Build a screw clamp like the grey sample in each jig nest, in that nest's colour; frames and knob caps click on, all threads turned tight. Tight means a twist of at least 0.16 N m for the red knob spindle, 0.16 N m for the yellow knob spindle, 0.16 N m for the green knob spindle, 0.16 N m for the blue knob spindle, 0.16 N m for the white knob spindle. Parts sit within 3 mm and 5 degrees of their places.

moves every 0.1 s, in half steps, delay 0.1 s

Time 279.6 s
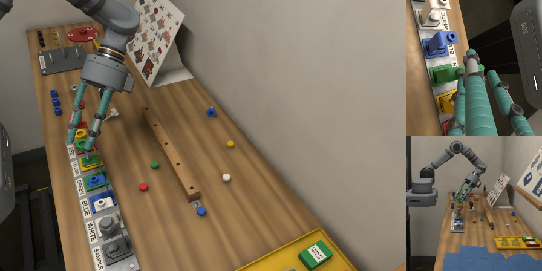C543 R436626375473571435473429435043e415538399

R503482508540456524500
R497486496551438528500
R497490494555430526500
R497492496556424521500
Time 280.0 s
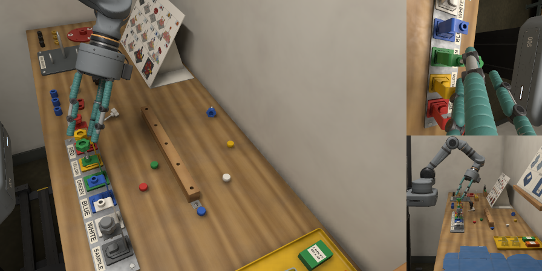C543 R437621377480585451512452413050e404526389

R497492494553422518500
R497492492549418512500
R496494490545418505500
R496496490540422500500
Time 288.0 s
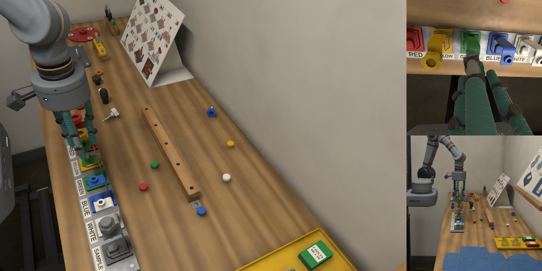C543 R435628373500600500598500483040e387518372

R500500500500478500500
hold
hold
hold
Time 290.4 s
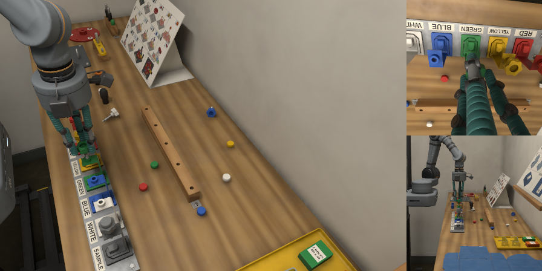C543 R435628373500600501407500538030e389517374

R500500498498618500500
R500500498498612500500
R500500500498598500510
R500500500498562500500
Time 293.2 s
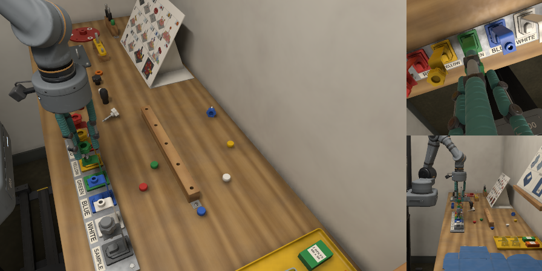C543 R435629373500600500584500445040e388518373

R500500500500400500487
R500500500500440500500
R500500500500478500500
hold
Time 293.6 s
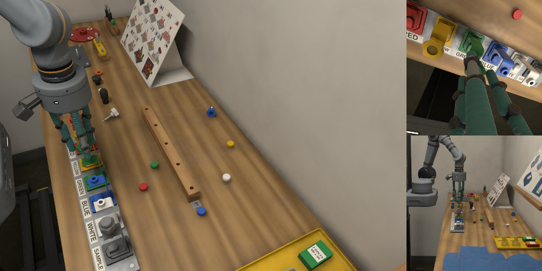C543 R435629373500600500599500511032e388518372

hold
hold
R500500500500508500494
R500500500500542500500
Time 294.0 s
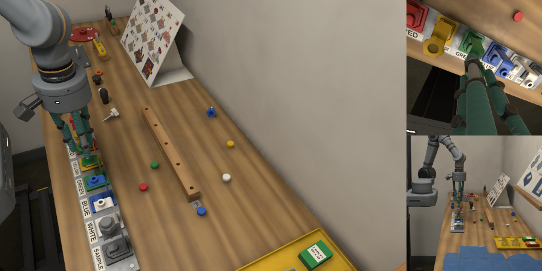C543 R435629373500600500599500512031e388518372

R500500500500582500500
R500502500500606500500
R500502500500614500500e500502498
R500502500500618500500
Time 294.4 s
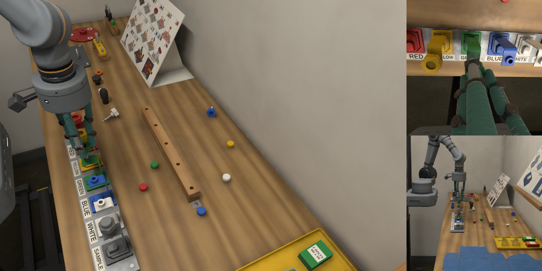C543 R435629373500600500592500461031e389518373

R500502498500620500500
R500502498500620500500
R502502500498618500500
R500502500498618500500
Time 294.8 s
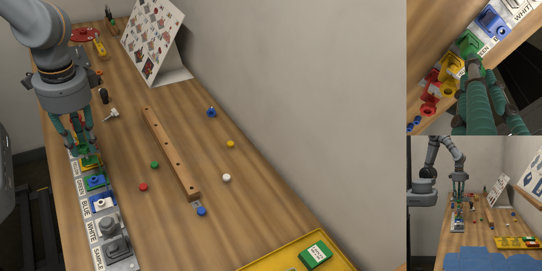C543 R435629373500600501528501404031e389518373

R500500498498618500500
R500500498500620500500
R500500498500620500500
R500500500498618500500
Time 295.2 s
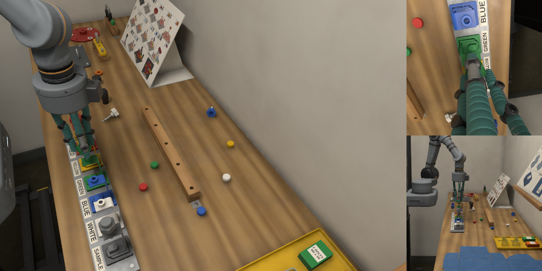C543 R435629373500600501443500418031e390517374

R500502500498618500500
R500502498498618500500
R500500498500620500500
R500500498498620500500
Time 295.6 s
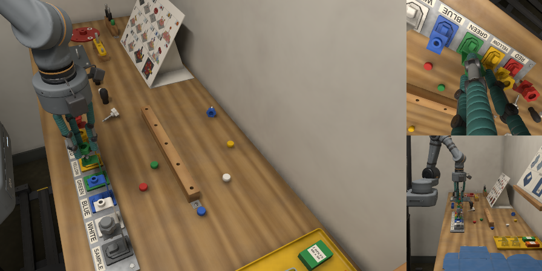C543 R435629373500600500400500492031e390517374

R500500500498618500500
R500500500498618500500
R500500498500620500500
R500500498500612500500
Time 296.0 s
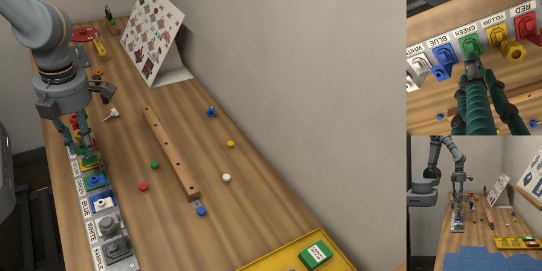C543 R435630373500600500439500580031e390517374

R500500498498598500510
R500500500498562500509
R500500500498526500500
hold
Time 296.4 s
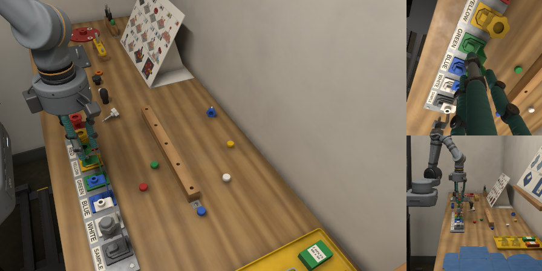C543 R435630373500600500492500600036e390516374

hold
R500500500500500500500
hold
hold
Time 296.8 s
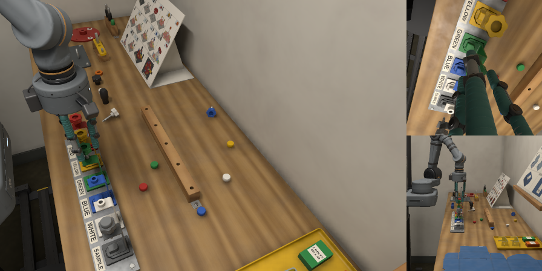C543 R435630373500600500495500600040e391516374

hold
R500500500500458500500
R500500500500414500500
R500500500500392500500e497506494
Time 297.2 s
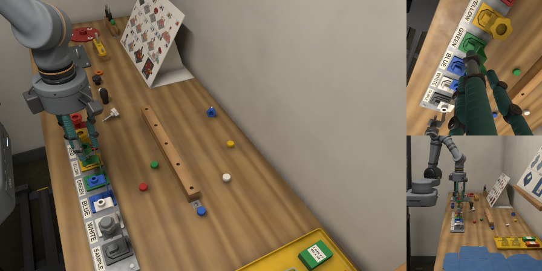C543 R435630373500600500474500597040e391516374

R500500500500384500500
R496500499500380500500
R502500500500380500500
R504500501500380500500
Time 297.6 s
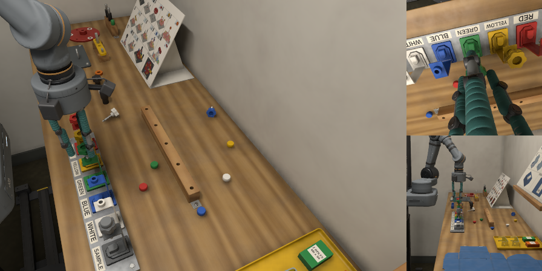C543 R435630373500600500410500543040e390517374

R500500500500380500500
R498500500500380500500
R500500500500380500500
R502500500500380500500
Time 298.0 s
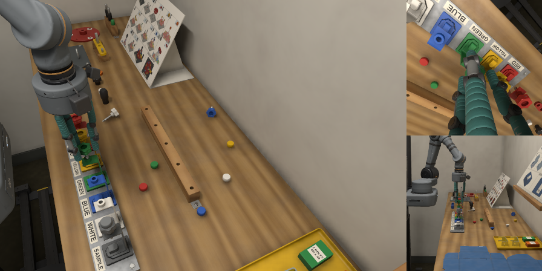C543 R435630373500600500410500456040e390517374

R502500500500380500500
R500500500500378500500e495506495
R500500500500380500500
R498500498500382500500
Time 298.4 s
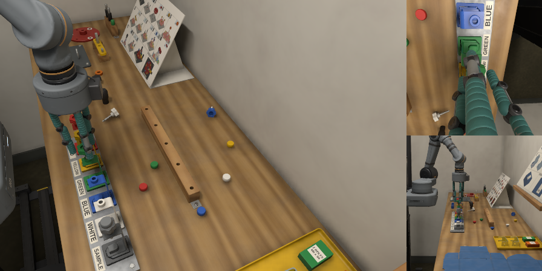C543 R435630373500600500478500402040e390518373

R500500500500382500500
R500500500500380502500
R500500500500380502500
R500500500500378500500
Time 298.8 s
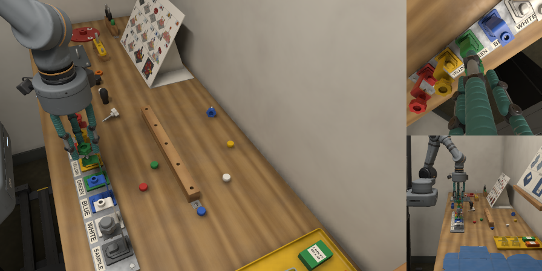C543 R435630373500600500562500422040e389518373

R500500500500382500500
R500500500500388500500
R500500500500400500487e495506495
R500500500500440500500
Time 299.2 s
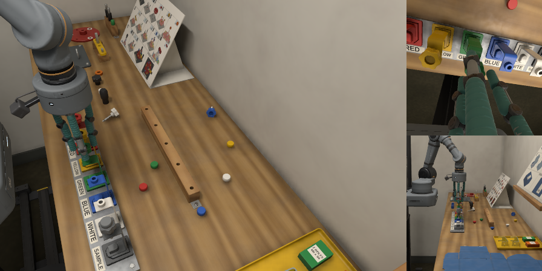C543 R435630373500600500600500504040e389519372

R498500500500478500500
hold
hold
hold
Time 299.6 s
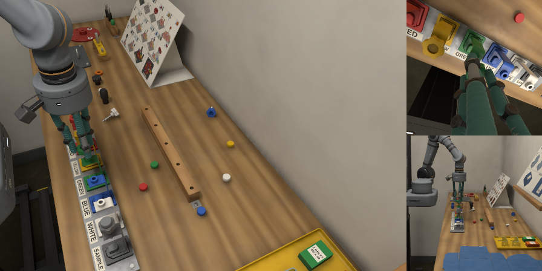C543 R435630373499600500599500514031e389519372

R500500500500508498495
R500500500500542500500
R500502500500582500500
R502502500500606500500
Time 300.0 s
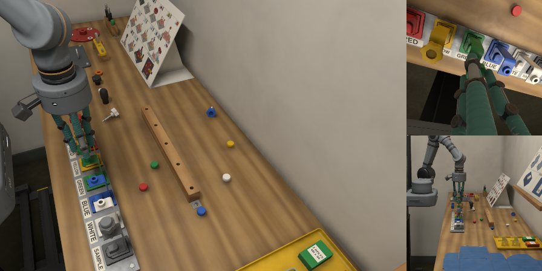C543 R435630373500600500600500492031e389519372

R500502498500616500500
R500502498500618500500
R500502498498620500500
R500502500498620500500
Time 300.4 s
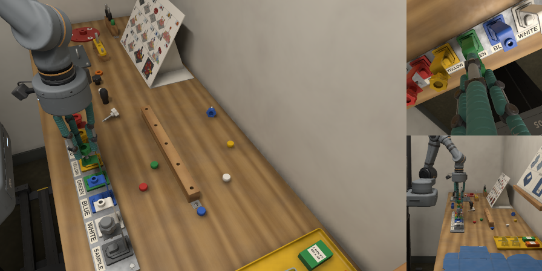C543 R435630373500600501560501420031e389518373

R500502500498620500500
R500502498500618500500
R500502498500618500500
R500502498498620500500
